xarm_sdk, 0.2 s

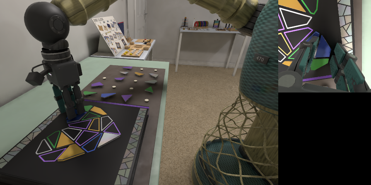R 890 85 848, 0 1 -100, 67 -75 -1, 37. Camera 743 477 1110, -13 -86 -50, -99 15 0
arm.set_servo_cartesian([889.9, 84.6, 848.1, -179.7, -0.1, 41.7])
arm.set_gripper_position(281)

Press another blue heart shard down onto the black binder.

arm.set_servo_cartesian([889.1, 84.5, 850.8, -179.8, -0.2, 41.7])
arm.set_gripper_position(340)
